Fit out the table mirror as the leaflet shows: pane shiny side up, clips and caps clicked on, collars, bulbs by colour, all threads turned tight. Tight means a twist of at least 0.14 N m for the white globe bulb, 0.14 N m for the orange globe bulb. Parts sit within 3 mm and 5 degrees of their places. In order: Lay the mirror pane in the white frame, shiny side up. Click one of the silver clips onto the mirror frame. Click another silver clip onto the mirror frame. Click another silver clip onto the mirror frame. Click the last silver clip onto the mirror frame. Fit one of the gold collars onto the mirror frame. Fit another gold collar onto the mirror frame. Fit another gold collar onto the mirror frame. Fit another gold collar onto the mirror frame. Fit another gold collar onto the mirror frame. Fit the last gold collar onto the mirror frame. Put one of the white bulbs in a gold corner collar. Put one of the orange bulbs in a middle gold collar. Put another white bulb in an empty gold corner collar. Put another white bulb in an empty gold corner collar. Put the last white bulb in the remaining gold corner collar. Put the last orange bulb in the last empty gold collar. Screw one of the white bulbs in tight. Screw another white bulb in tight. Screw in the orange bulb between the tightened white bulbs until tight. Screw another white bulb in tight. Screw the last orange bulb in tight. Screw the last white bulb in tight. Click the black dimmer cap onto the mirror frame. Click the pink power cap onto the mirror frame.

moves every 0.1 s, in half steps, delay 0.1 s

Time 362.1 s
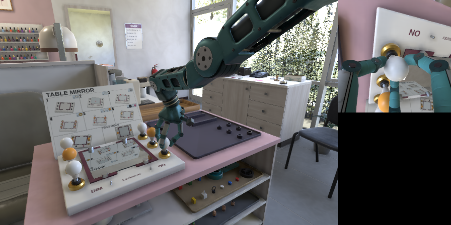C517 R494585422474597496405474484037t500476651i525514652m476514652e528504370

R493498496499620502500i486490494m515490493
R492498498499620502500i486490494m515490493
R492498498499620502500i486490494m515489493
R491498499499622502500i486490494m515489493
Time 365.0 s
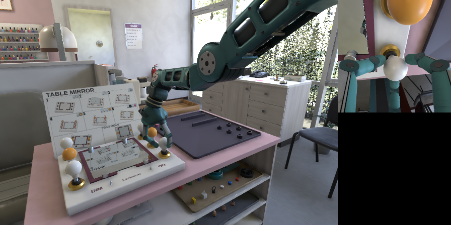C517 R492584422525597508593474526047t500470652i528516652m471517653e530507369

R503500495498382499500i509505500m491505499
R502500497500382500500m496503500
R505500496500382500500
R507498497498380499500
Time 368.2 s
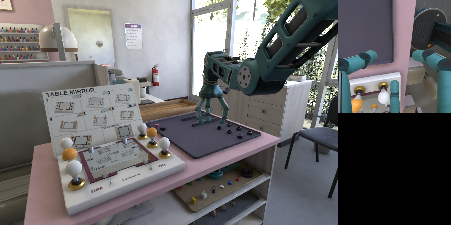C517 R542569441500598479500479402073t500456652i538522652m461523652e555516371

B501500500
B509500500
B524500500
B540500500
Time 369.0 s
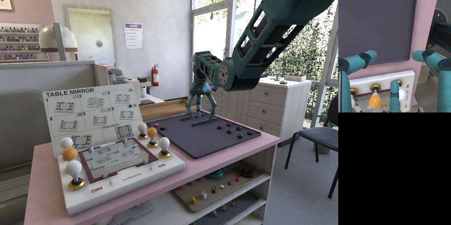C517 R529570461501598479500479402073t500456652i538522652m461523652e542516393

B523500500
B508500504
B500500516
B498500534
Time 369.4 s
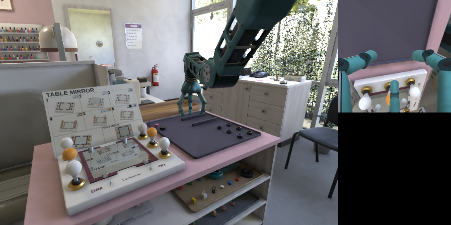C517 R524570468501598479500479402073t500456652i538522652m461523652e539515398

R496500500 B499500551
R491504503 B500500564
B500500570
B500500571
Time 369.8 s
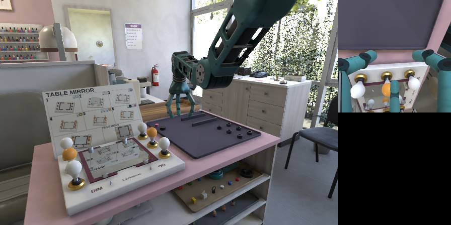C517 R507569461503598479513479403073t500456652i538522652m461523652e530516394

B500500566
B500500556
B500500541
B500500523
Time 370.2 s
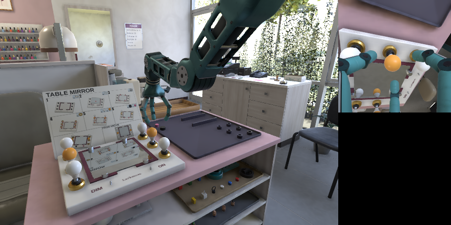C517 R482569447507598480531479407073t500456652i538522652m461523652e517515386

R501502504
R504500505
hold
R502498499
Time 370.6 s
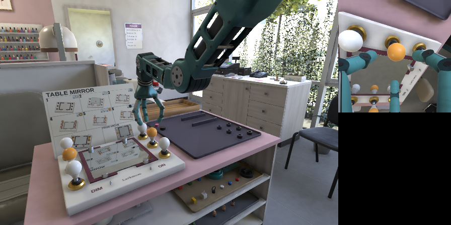C517 R477569445508598481535479409073t500456652i538522652m461523652e514515385

hold
hold
hold
hold
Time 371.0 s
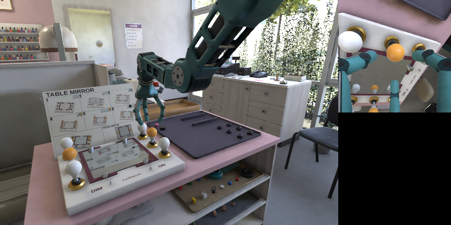C517 R477569445508598481534479408073t500456652i538522652m461523652e515515385

hold
hold
R503516498497500500500t500504500i496498500m504498500
R506534498494502499500
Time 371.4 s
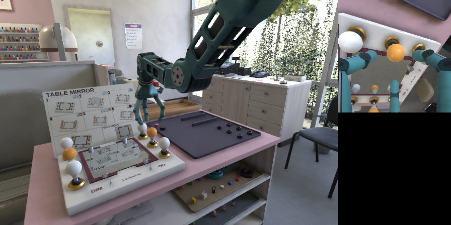C517 R477569445508598481534479408073t500456652i538522652m461523652e515515385

R509544498493502498500t500504500i496498500m504498500
R509542498493502498500t500504500i496498500m504498500
R505536496t500504500i496498500m504498500
R503528495t500504500i496498500m504498500
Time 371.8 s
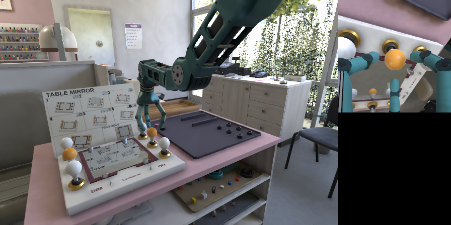C517 R479578444509597475533474409062t500461652i534519652m466520652e515514386

R502522493t500504500i496498500m504498500
R501518494t500504500i496498500m504498500
Rt500504500i496498500m504498500
R500504500t500504500i496498500m504498500
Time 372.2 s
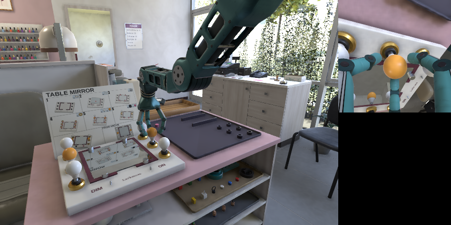C517 R479582443509597476533474409052t500466652i529517652m470517652e515515386

Rt500504500i496498500m504498500
R502500499500502500500t500504500i496498500m504498500
R500500500500506500500t500504500i499499500m504498500
R500500500500512500500t500504500i501500500m501499500
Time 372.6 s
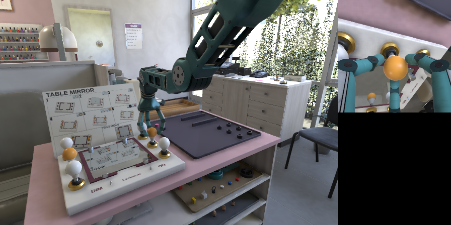C517 R479582443508597476532474409043t500471652i526515653m474515653e515515385

R501502502500528500500t500504501m499500500
R503502500500550500500t500504501
R504502499500580500500t500502499i495497498m505497498
R504502499500604500500t500506497i488493496m512493496
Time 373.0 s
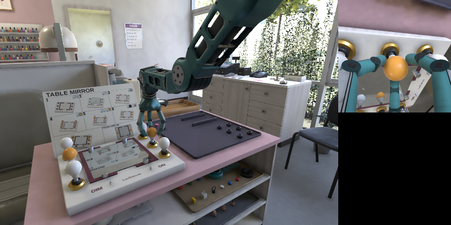C517 R479583443501597474507474404042t500474653i527516653m474515653e515515385

R505502496499616498500t500511494i483490493m517490493
R505500496499620498500t500512495
R503500498500620500500
R502498496500620500500
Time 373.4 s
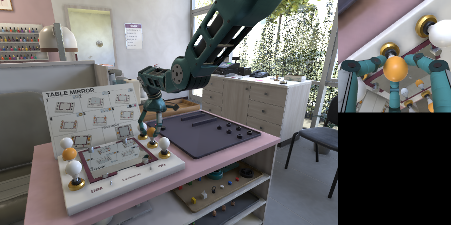C517 R480583443484596479443474422037t500475652i524514652m477514652e514514386

R501498494499620498500
R501498494499618498500i486491494m515491493
R499498496499618498500
R498498494500620500500
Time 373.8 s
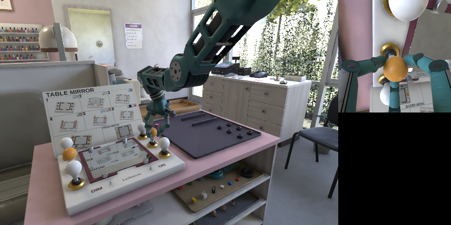C517 R480583443474597498404474491037t500475652i524514652m477513652e513513387

R496498495500620500500
R496500495498618501500
R495498497498618501500i486491494m514490494
R494498499500620500500i486490494m514490494
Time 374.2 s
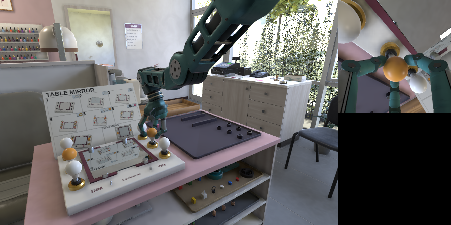C517 R480583442481597518429474566037t500475652i524514652m477513652e513511389

R494498499500618500500i486490494m514490494
R493498501501618502500i486490494m514490493
R494500502501620502500t500511496i487490494m514489493
R494500502501620502500i487490494m514489493
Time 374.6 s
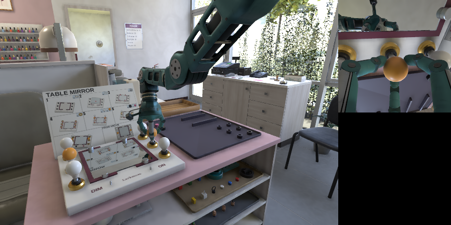C517 R480583442504596526512474596037t500475652i524514652m476514652e514511389

R495500504501618502500i487490494m514489493
R495498504501618502500i487490494m514489493
R497498505501620502500i487490494m514489493
R497496505501616502500i487490494m514489493
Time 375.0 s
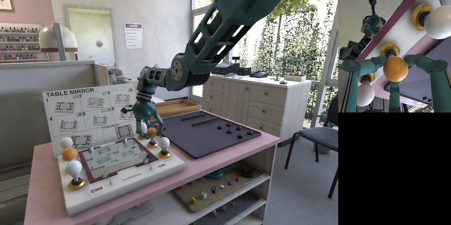C517 R479583442521596517573474563037t500475652i524514652m477514652e514513388

R498496504501596502500t500510496i487489494m514488493
R498494504501570502500i487489494m514488493
R500494503501538502500i487489494m514488493
Ri487489494m514488493
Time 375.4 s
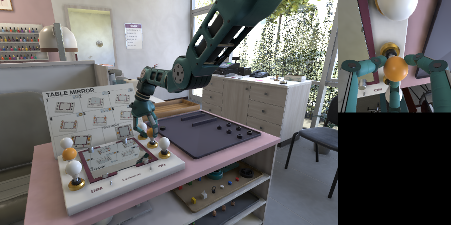C517 R479583442526597499597474498037t500475652i524514652m477514652e515514387

Ri487489494m514488493
Ri487489494m514488493
Rt500508497i490491495m511491495
Rt500503499i497497499m504497499
Rt500499500i501500500m499500500
R500496500502494499500t500499500i501501500
